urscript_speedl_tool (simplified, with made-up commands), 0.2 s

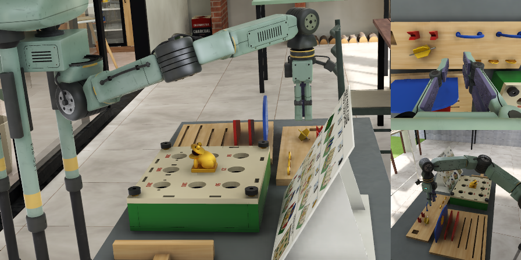R 257 485 1695, 0 100 0, -17 0 -98, 27. Base. Camera 611, -2 29 96, 100 7 0

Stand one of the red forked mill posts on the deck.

speedl(in_tool([0.121, -0.168, 0.074, 0.02, -0.02, -0.02]), a=5)
rq_move(198)
set_base([0.000, 0.000, 0.00])
